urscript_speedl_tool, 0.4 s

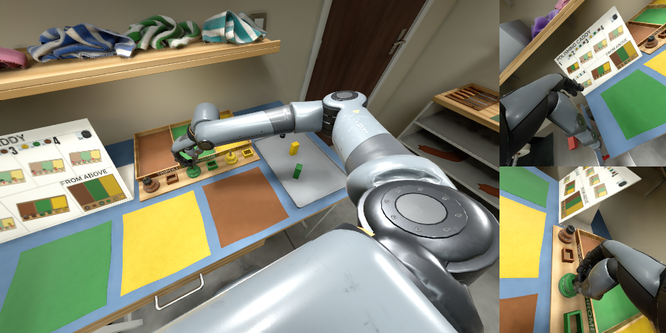R -231 487 404, 0 100 -1, -99 0 13, 19, tips 16 27 123, 25 61 125, 6 64 124, -14 43 56. L -628 286 -79, 0 100 1, 43 1 -90, 96, tips 17 13 122, 29 -106 123, 6 -107 125, -18 -107 121. Base. Head -26 52. Camera 1391, 0 78 62, 100 0 0

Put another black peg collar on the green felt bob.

speedl(in_tool([0.000, 0.002, 0.022, 0.00, 0.00, 0.00]), a=5) # right
rq_move(243) # right
set_thumb([0.000, 0.000, 0.000]) # right
set_index([0.000, 0.000, 0.000]) # right
set_middle([0.000, 0.000, 0.000]) # right
set_ring([0.000, 0.000, 0.000]) # right
speedl(in_tool([0.000, 0.000, 0.000, 0.00, 0.00, 0.00]), a=5) # left
rq_move(0) # left
set_thumb([0.000, 0.000, 0.000]) # left
set_index([0.000, 0.000, 0.000]) # left
set_middle([0.000, 0.000, 0.000]) # left
set_ring([0.000, 0.000, 0.000]) # left
set_base([0.000, 0.000, 0.000])
set_head([0.00, 0.00])
